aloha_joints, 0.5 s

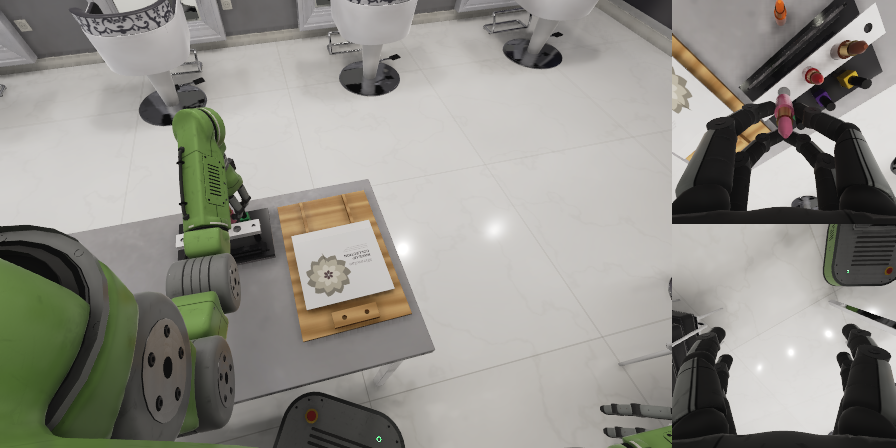R joints 60 -23 67 65 127 139 -24, 269 -526 149, 0 0 -100, -1 100 0, 126, tips 18 -74 147, 18 74 147, -18 74 147, -18 -74 147. L joints 27 6 47 56 124 142 -3, 502 413 168, -1 0 -100, 17 99 0, 16, tips 18 16 146, 18 -16 146, -18 -6 146, -18 5 146. Torso joints 803. Base. Head 16 56. Camera 102 19 837, 53 16 -83, 28 -96 0
[0.473, 0.111, 0.828, 0.974, 2.163, 2.487, -0.050, 0.13, 0.018, 0.016, 0.146, 0.018, -0.016, 0.146, -0.018, -0.006, 0.146, -0.018, 0.005, 0.146, 1.054, -0.401, 1.163, 1.136, 2.209, 2.431, -0.425, 1.00, 0.018, -0.074, 0.147, 0.018, 0.074, 0.147, -0.018, 0.074, 0.147, -0.018, -0.074, 0.147, 0.803, 0.000, 0.000, 0.000, 0.285, 0.981]

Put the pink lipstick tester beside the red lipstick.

[0.471, 0.131, 0.739, 1.003, 2.236, 2.391, 0.024, 0.01, 0.018, 0.007, 0.143, 0.018, -0.003, 0.141, -0.018, 0.006, 0.140, -0.018, -0.007, 0.140, 1.054, -0.400, 1.163, 1.136, 2.209, 2.431, -0.425, 1.00, 0.018, -0.074, 0.147, 0.018, 0.074, 0.147, -0.018, 0.074, 0.147, -0.018, -0.074, 0.147, 0.803, 0.000, 0.000, 0.000, 0.284, 0.981]
